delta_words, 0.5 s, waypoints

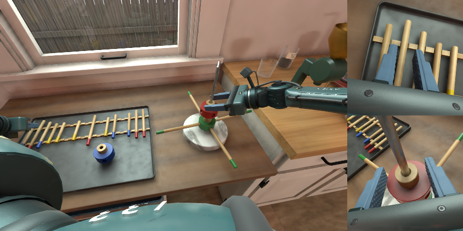R 136 378 444, -79 47 40, 45 0 89, 56. L -580 489 427, -10 76 64, 99 0 16, 24. Base. Head 21 45. Camera 554, 0 71 71, 100 0 0

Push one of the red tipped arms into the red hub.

R down 2 away 1 close 36 L right 1 down 41 near 1 tipaway 0 B500500500 E499500
